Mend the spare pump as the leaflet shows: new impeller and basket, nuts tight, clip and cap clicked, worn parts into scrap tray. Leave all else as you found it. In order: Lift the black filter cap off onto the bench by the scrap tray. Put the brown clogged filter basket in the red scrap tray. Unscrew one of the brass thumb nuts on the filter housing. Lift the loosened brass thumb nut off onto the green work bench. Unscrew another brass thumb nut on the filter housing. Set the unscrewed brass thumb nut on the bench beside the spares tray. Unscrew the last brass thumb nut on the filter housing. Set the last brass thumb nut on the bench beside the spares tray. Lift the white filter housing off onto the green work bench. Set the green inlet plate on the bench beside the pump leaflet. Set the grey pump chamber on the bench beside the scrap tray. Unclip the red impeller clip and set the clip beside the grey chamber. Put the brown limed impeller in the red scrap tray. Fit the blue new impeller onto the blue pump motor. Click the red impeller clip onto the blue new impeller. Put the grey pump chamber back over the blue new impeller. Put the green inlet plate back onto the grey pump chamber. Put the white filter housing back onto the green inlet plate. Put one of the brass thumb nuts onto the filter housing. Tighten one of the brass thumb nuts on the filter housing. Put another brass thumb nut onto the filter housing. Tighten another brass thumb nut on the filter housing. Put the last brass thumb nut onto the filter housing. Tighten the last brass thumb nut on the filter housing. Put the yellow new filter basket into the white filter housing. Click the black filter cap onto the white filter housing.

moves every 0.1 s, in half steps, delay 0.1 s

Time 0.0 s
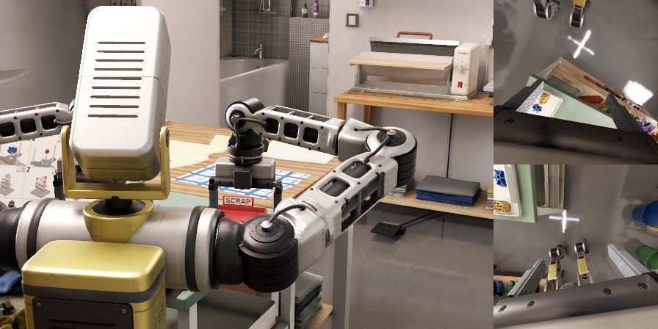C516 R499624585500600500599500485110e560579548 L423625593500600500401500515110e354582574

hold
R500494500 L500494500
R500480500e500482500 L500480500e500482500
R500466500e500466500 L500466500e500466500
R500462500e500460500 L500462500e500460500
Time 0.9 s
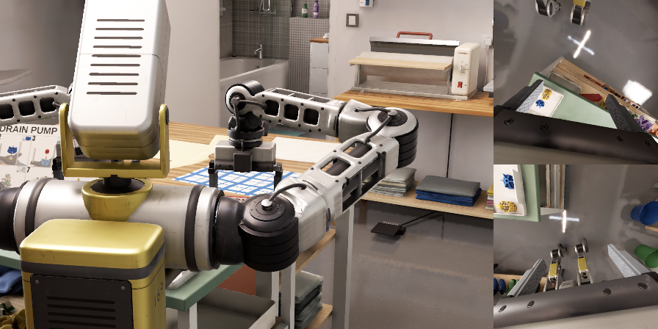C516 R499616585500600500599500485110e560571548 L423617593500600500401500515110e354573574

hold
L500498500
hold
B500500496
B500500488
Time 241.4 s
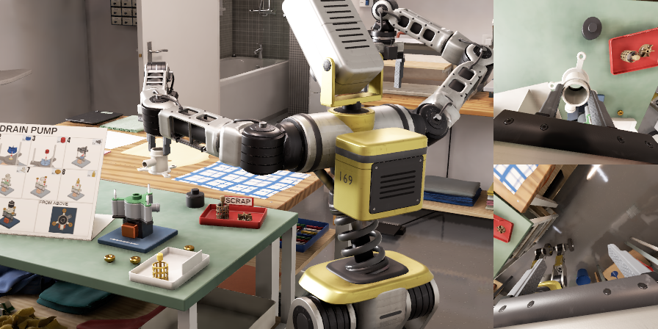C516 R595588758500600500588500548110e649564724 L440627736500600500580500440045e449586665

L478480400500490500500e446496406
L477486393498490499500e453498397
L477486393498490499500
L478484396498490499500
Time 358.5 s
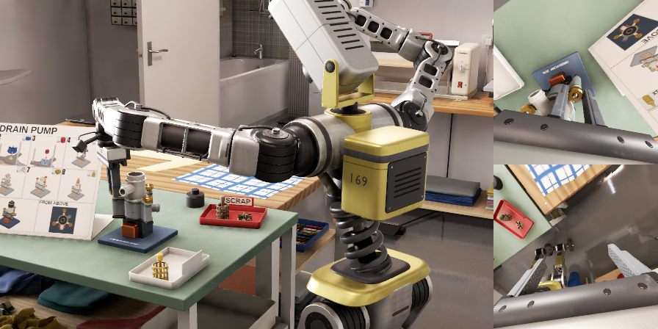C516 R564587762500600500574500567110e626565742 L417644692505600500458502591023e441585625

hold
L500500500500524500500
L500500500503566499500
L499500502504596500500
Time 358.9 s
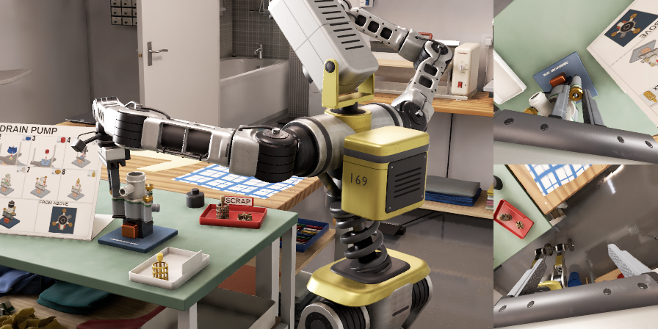C516 R564587762500600500574500567110e626565742 L417644692505600499471502596023e441585625

L499500502505604498500
L499500502507604499500
L499500502507604499500
L500500500507606499500
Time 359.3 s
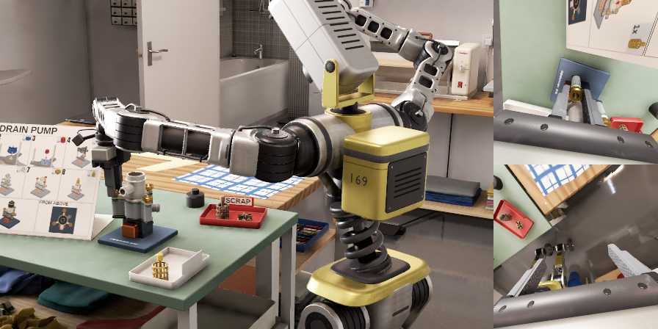C516 R564587762500600500574500567110e626565742 L417644692505600498546499589023e441587626

L500500500508606497500
L499500502508604497500
L499500502508604497500e499498497
L500500500508604497500
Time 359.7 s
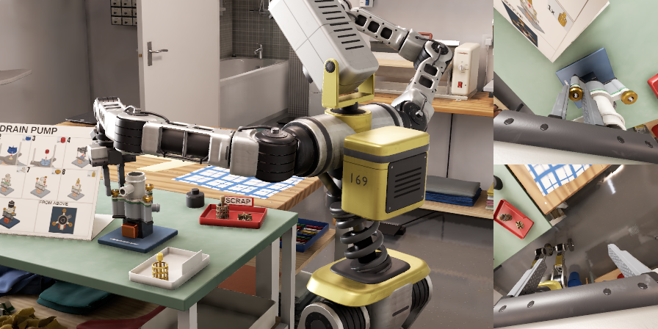C516 R564587762500600500574500567110e626565742 L417644692503600498596497529023e441588626

L500500500506606496500
L500500500506606496500
L500500500506604496500
L500500500504604495500
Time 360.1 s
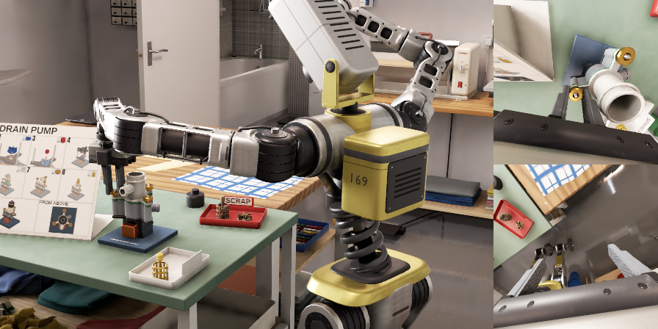C516 R564587762500600500574500567110e626565743 L417644692503600500587497452023e441588625

L498500499504606497500
L498500499504600497500
L498500499505590498500
L499500502504584500500
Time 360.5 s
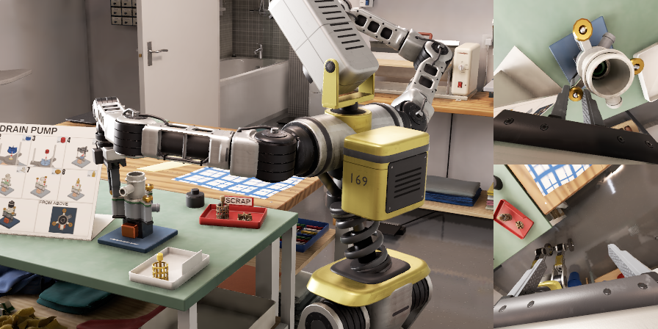C516 R564587762500600500574500567110e626565742 L417644692505600500531498405023e441589625

L499500502504582500500
L500500500504582500500
L500500500504584500500
L500500500503566499500
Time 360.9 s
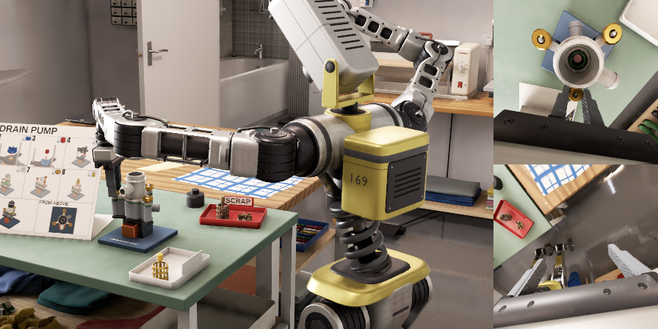C516 R564587762500600500574500567110e626565742 L416644692504600500472501404023e441590625

L500500500503534499500
hold
hold
L500500500500504500510
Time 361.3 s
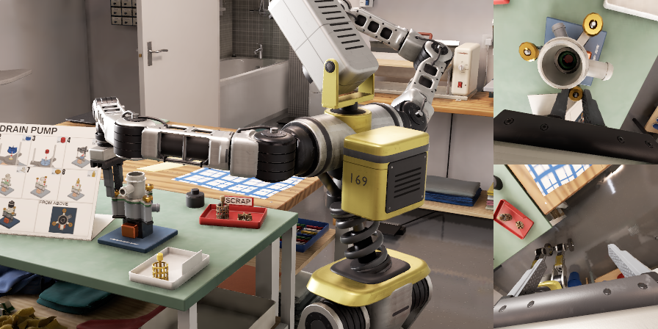C516 R564587762500600500574500567110e626565743 L416644692504600500453502412024e441590625

L500500500500504500507
hold
hold
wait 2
L500482500
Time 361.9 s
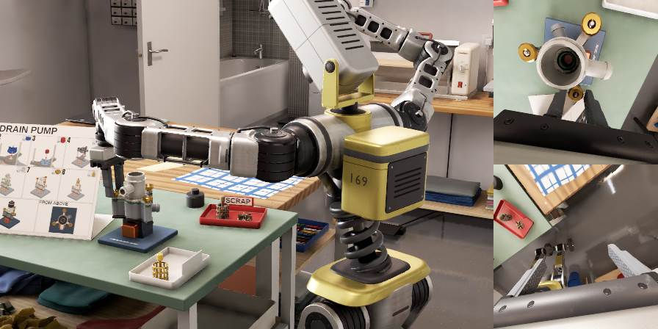C516 R564587762500600500574500567110e626565743 L416644692504600499451502413031e441590625

L500462500
L500446500e504468500
L500438500
L500432500
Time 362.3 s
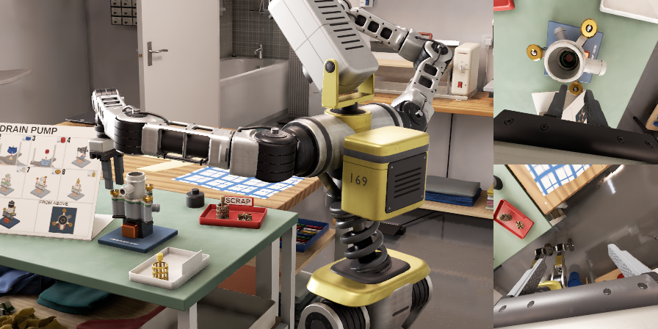C516 R564588762500600500574500567110e626565742 L416637692504600500451502413031e441587625

L502438501
L500464500
L500490500
hold
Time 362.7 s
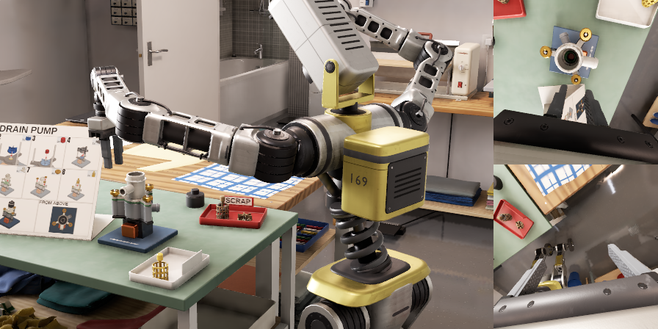C516 R564587762500600500574500567110e626565742 L416625692504600500451502413031e442581627

L500500500
L500500500
B500500508
B500500523
R498500499 B500500539
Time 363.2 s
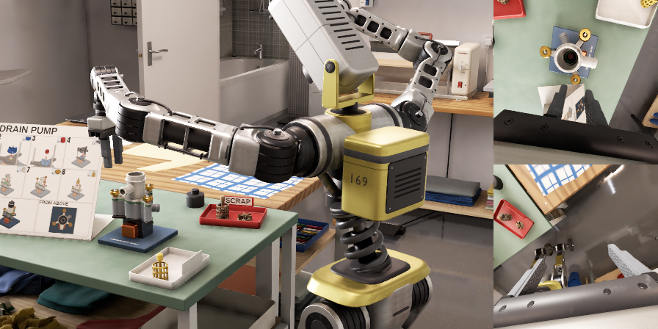C516 R563587762500600500573500568110e625565743 L416625691504600499452502412031e442581626

R496500498 L497502496 B500500552
B500500562
R498500499 L499500497 B500500567
B500500568
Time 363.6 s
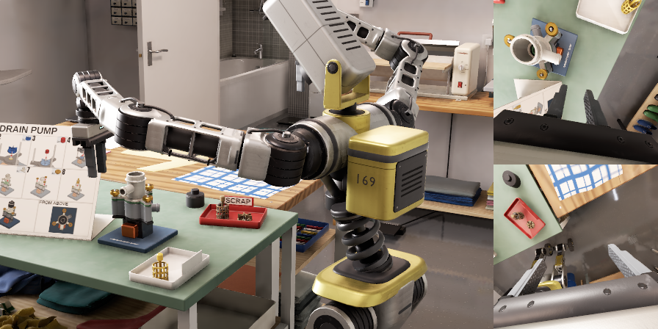C516 R544588761500600500562500578110e608565751 L409625668504600500465502406031e445581608

B500500565
B500500558
B500500547
B500500533
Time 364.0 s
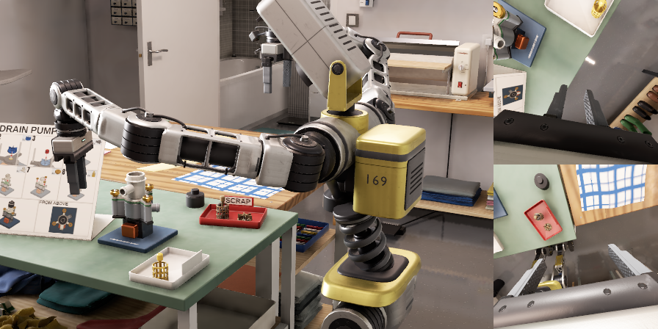C516 R519587755500600500546500589110e584564758 L406625637504600501485502401031e453581585

L501500503 B500500517
R503500504
L500500504
R502500501
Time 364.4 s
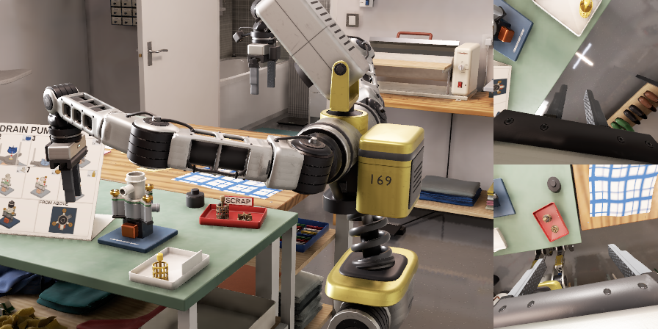C516 R512587752500600500540500592110e576565759 L406625628504600502491502400031e456581578

L500500500
hold
hold
L503502499500500500505
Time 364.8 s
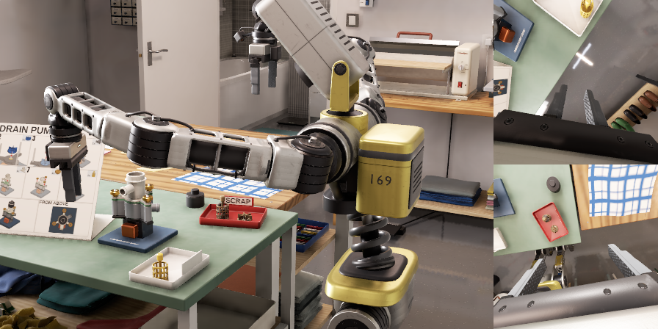C516 R512587752500600500540500592110e576565759 L406625628504600501491502400031e456581579

L518510500497500501500
L538520499
L561532499499500502500
L575540497499500502500
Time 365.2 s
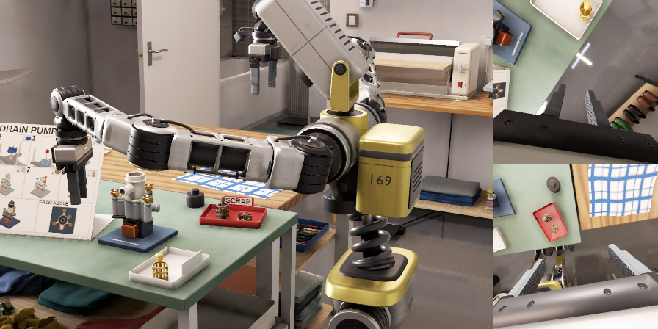C516 R512588752500600500540500592110e576565759 L410627628504600500491500400036e456582575

L584542497499500502500
L588544499
L589546499500500500500
L588546499502500501500
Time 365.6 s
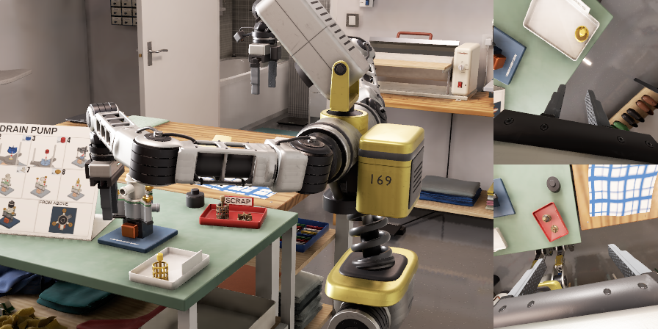C516 R512587752500600500540500592110e576565759 L428636628502600499491500400036e459586563

L586546498502500501500
L580544499499500502500e509508478
L563538500
L540532500500500500500
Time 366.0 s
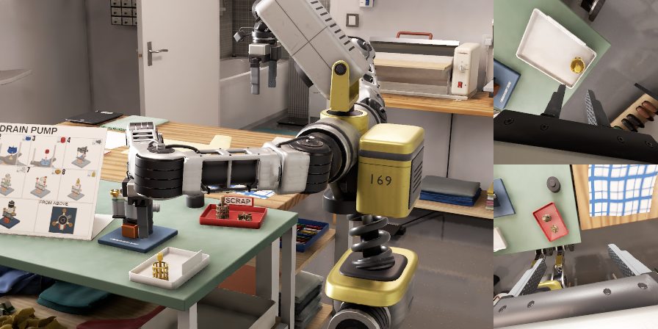C516 R512587752500600500540500592110e576565759 L447646627500600500491500400036e461589557

L521520499
hold
hold
hold
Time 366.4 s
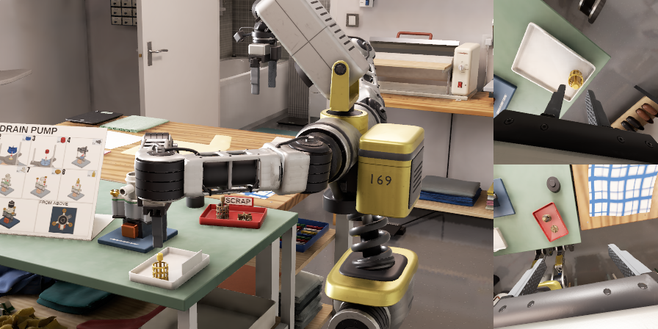C516 R512587752500600500540500592110e576565759 L452651627500600500491500400036e462590556

L498524499
L496548498
L497550501
L499538502
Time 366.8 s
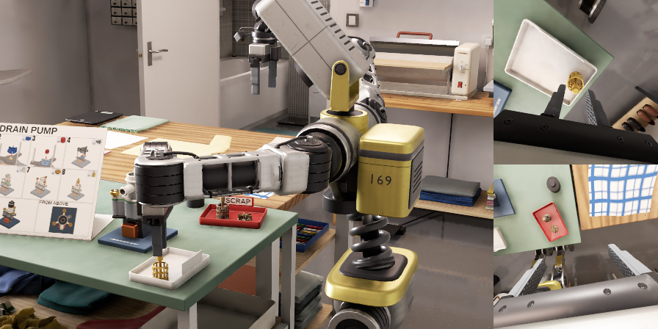C516 R512588752500600500540500592110e576565759 L452657627500600500491500400036e462593556

L500520500
hold
hold
hold
L500500500500500500464
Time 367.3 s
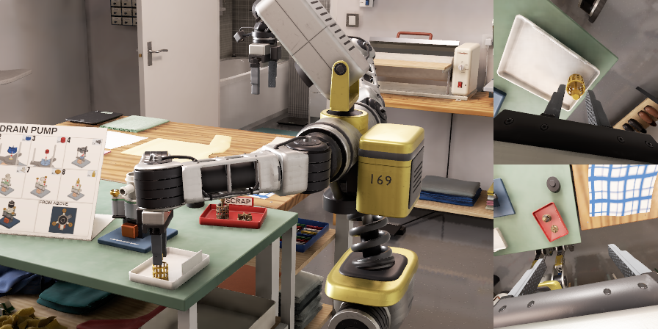C516 R512587752500600500540500592110e576565759 L452661627500600500491500400036e461595557

hold
hold
hold
L500492500
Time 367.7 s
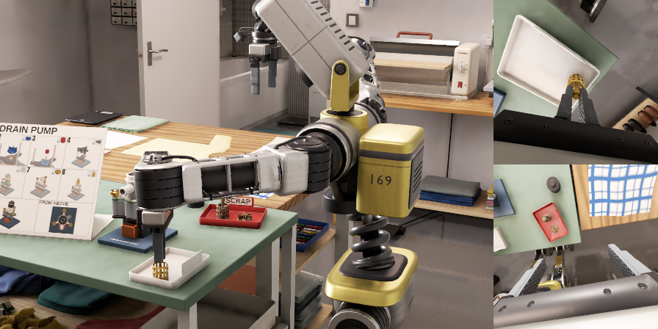C516 R512587752500600500540500592110e576565759 L452661627500600500491500400012e461595557

L500478500
L500462500
L500452500
L500460500
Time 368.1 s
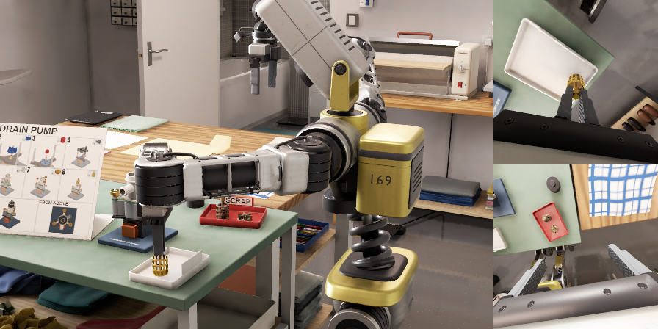C516 R512588752500600500540500592110e576565759 L452655627500600500491500400012e462593556

L500482500500500500500
L500496500
hold
hold
B500500497
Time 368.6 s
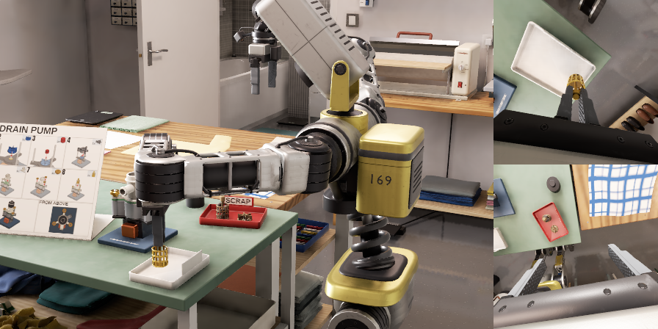C516 R512587752500600500540500592110e576565759 L452651627500600500491500400012e462591556

B500500489
B500500478
R502500501 B500500467
L501500503 B500500456
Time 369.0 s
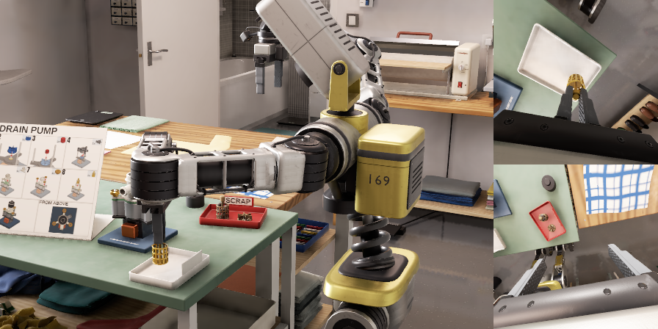C516 R518587754500600500544500590110e581565758 L451651632500600500486500401012e459591559

R502500501 B500500447
B500500439
R502500501 B500500433
B500500428
